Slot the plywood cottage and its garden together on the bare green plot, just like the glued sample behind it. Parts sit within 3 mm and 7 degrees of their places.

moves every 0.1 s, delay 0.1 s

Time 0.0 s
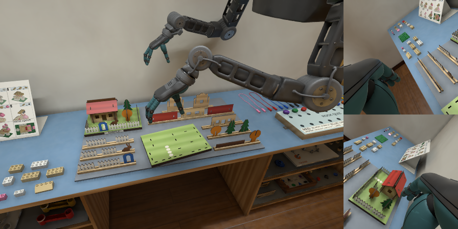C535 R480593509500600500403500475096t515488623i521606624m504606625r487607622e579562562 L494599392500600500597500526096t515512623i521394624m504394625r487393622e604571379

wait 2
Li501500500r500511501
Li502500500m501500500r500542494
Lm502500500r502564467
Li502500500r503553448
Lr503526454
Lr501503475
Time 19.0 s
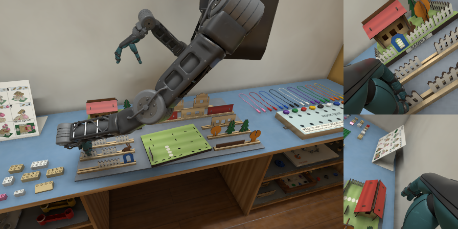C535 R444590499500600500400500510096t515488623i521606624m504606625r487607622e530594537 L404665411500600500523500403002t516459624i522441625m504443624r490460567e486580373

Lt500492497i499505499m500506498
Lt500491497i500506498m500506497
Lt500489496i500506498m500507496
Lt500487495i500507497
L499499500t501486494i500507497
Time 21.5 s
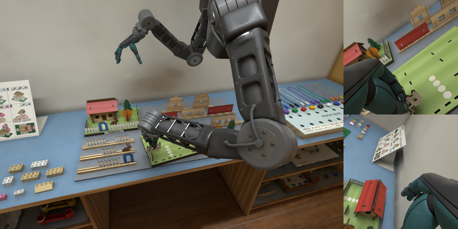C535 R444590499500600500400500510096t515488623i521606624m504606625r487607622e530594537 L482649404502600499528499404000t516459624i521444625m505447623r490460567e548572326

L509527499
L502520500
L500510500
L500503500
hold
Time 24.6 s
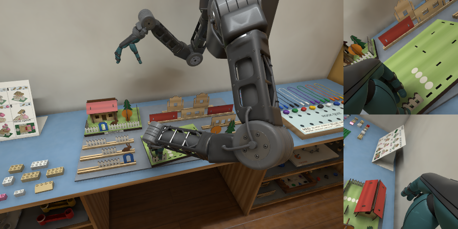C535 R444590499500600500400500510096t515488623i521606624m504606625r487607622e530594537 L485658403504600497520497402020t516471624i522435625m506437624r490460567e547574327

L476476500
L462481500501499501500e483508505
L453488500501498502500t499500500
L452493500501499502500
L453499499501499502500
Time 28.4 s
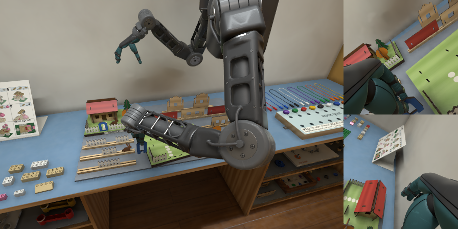C535 R444589499500600500400500510096t515488623i521606624m504606625r487607622e530594537 L469642405499600499525499403000t516459624i522444625m504446623r490460567e541574327

L549491505500499499500e528480487
L547502505500499499500
L542513505500499499500
L530525504
L519532502500500499500
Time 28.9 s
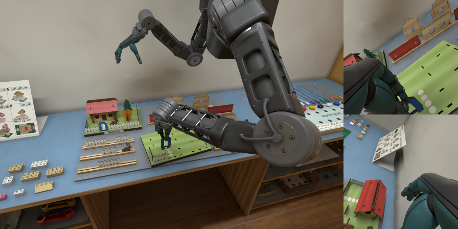C535 R444590499500600500400500510096t515488623i521606624m504606625r487607622e530594537 L494640408501600499527499404000t516459624i522444625m504446623r490460567e555565321

L508529501
L502520500
L500510500
hold
hold
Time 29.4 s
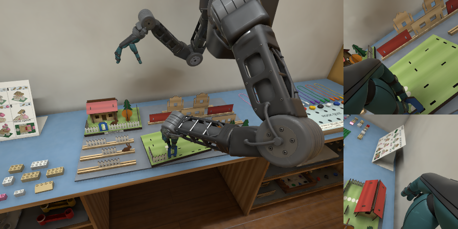C535 R444590499500600500400500510096t515488623i521606624m504606625r487607622e530594537 L499653409502600499527499404000t516459624i522444625m504446623r490460567e558568325

L500500500
hold
L500502500501499499500
L499503499502499499500
L499503499502500499500
L500502499
L501504501
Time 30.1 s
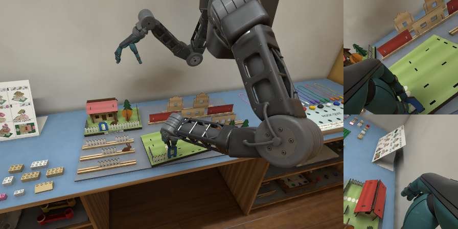C535 R444590499500600500400500510096t515488623i521606624m504606625r487607622e530594537 L499654408503600501527500404000t516459624i522444625m504446623r490460567e557568324

L501506501
L500507500
L499507499
L499505500
hold
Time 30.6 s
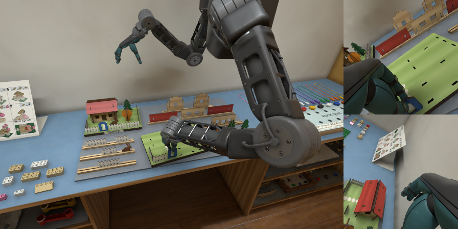C535 R444590499500600500400500510096t515488623i521606624m504606625r487607622e530594537 L499657408504600501527500404000t516459624i522444625m504446623r490460567e557569325

hold
hold
Lt499499499i500503499m500502499
Lt501500500i500501500m500501500
Lt500502500i500498500m500498500
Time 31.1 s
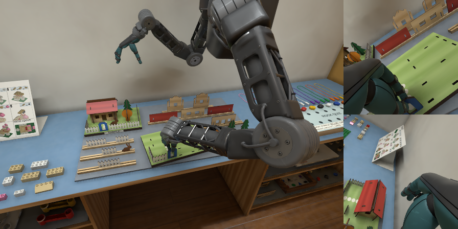C535 R444590499500600500400500510096t515488623i521606624m504606625r487607622e530594537 L499657409503600502527501404000t516459624i522444625m504446623r490460567e557570325

L500500500t500503500i500495500m500495500
L501493500t499509500i500491500m500491501e504498499
L499485500t499509500i501492501m501491502
L492481502i501496501m502495502
L481483505i502499500
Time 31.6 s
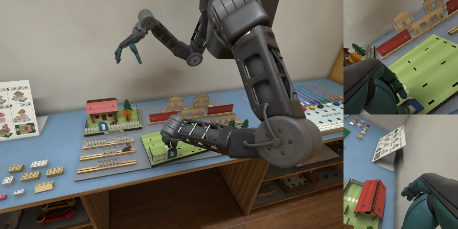C535 R444590499500600500400500510096t515488623i521606624m504606625r487607622e530594537 L499654409504600501527500404016t515468624i522437625m504438624r490460567e557569325

L467487509500500501500
L456492512500501501500
L450496513
L448498513500501501500e468526524
L448500513
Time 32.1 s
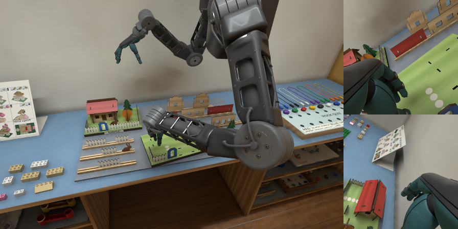C535 R444590499500600501400500510096t515488623i521606624m504606625r487607622e530594537 L481648413503600501526500404020t515471624i524436625m506436625r490460567e546577329

L448502514
L448502513499501501500
L448503513
L448504513
L448504513500500501500
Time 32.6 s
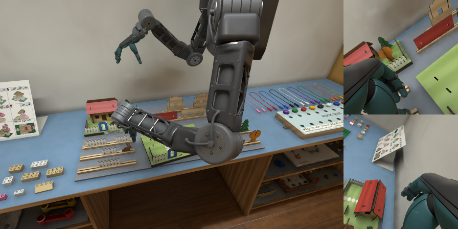C535 R444590499500600501400500510096t515488623i521606624m504606625r487607622e530594537 L453649420502600500525500403020t515471624i524436625m506436625r490460567e526587343

L448504513500501502500
L448505513
L449507513
L450509513499500501500
L452511512
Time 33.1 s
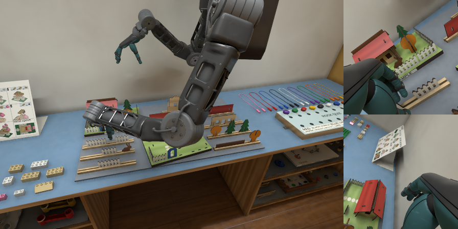C535 R444590499500600501400500510096t515488623i521606624m504606625r487607622e530594537 L425652426500600501524500403020t515471624i524436625m506436625r490460567e504588360

L457514510499501502500
L471519506
L485522503
L495522500
L499518500
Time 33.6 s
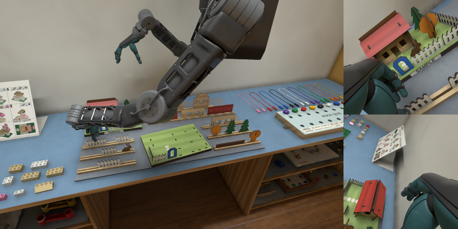C535 R444590499500600501400500510096t515488623i521606624m504606625r487607622e530594537 L406660431499600500522500403020t515471624i524436625m506436625r490460567e488582378

L500510499
hold
L500500499
hold
hold
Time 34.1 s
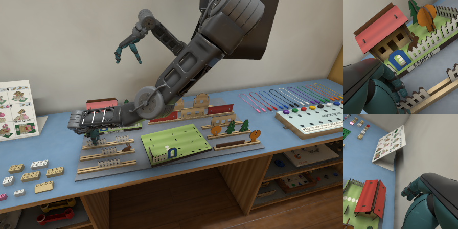C535 R444590499500600500400500510096t515488623i521606624m504606625r487607622e530594537 L406665431499600500523500403020t515471624i524436625m506436625r490460567e486581381

hold
Lt500494500i498503500m498505499
hold
Lt500494500i498503500
Lt501492499i499503500m500505499
Lt501492499i500503500m500505499
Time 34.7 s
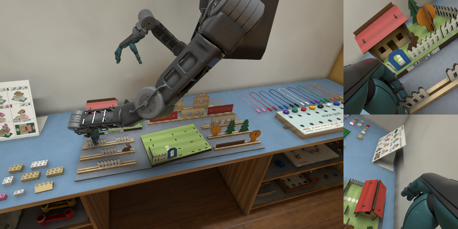C535 R444590499500600500400500510096t515488623i521606624m504606625r487607622e530594537 L406665431499600499523500403010t515465624i522439625m504441624r490460567e486581381

Li500504500m500505499
Lt500495499i500504499m500505499
Lt500493499i499505499
Lt500490497i499505498m501506498
Lt500488497i499505499m501506497
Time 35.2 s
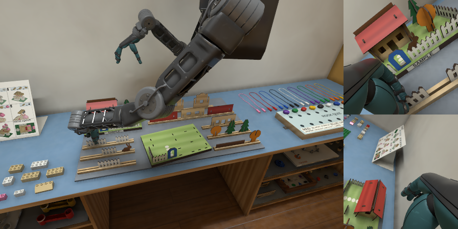C535 R444590499500600500400500510096t515488623i521606624m504606625r487607622e530594537 L406665431499600499523500403001t516460624i521444625m504444624r490460567e486581381

Lt500487495m501507496
Lt500487495i500505499
L500499500t500488495i500507498m500507496
L500492500
L501484500
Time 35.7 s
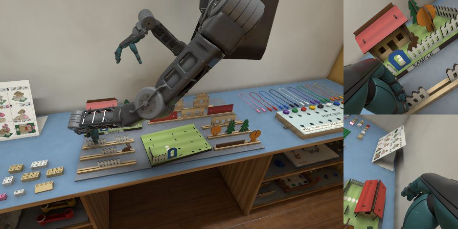C535 R444590499500600500400500510096t515488623i521606624m504606625r487607622e530594537 L406664431499600499523500403000t516459624i521445625m505445624r490460567e486581381

L509480499
L520480497500499499500
L535481495t499495498i499507497m500505498
L546482493t499494497
L552484492t499492496i499507497
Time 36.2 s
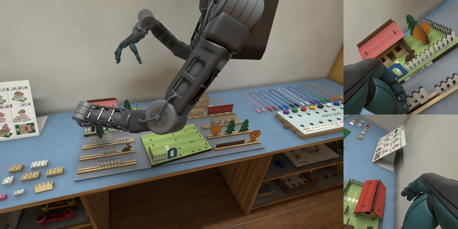C535 R444589499500600500400500510096t515488623i521606624m504606625r487607622e530594537 L417654429499600499524499403000t515460624i521445625m504446623r490460567e496586369

L553486492t499488495i500507497m500505498
L553487493501499499500t500484494i500507497m500505498
L553488493t500486495
L553489492
L553490492500500499500e539494474
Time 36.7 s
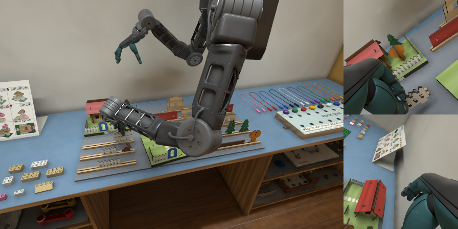C535 R444590499500600500400500510096t515488623i521606624m504606625r487607622e530594537 L445647425499600499525500403000t515460624i521446624m504446624r490460567e518589350

L554490492e538492475
L554491492500499499500e537488475
L554492492e536484475
L554493492e535481477
L554495492500500499500e535479478
